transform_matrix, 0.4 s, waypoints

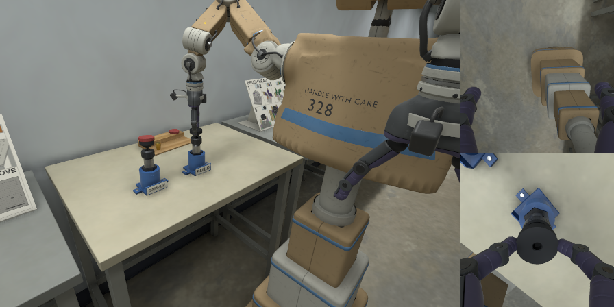R 132 -514 174, -1 0 -100, -72 -69 0, 41, tips 0 -29 146, 0 29 146. L 368 178 309, 0 0 -100, 0 -100 0, 126, tips 0 75 146, 0 -74 147. Base. Camera 701 190 506, -66 -61 -43, -69 72 4
right matrix: 0.692 -0.722 -0.008 0.132 -0.722 -0.692 0.003 -0.514 -0.008 0.003 -1.000 0.174; gripper: 0.041; thumb: 0.000 -0.029 0.146; index: 0.000 0.029 0.146
left matrix: 1.000 0.000 -0.003 0.368 0.000 -1.000 0.001 0.178 -0.003 -0.001 -1.000 0.309; gripper: 0.126; thumb: 0.000 0.075 0.146; index: 0.000 -0.074 0.147
base: 0.000 0.000 0.000

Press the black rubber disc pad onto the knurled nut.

right matrix: 0.812 -0.584 -0.010 0.132 -0.584 -0.812 0.003 -0.513 -0.009 0.004 -1.000 0.164; gripper: 0.054; thumb: 0.000 -0.036 0.146; index: 0.000 0.035 0.147
left matrix: 1.000 0.000 -0.002 0.368 0.000 -1.000 0.001 0.178 -0.002 -0.001 -1.000 0.309
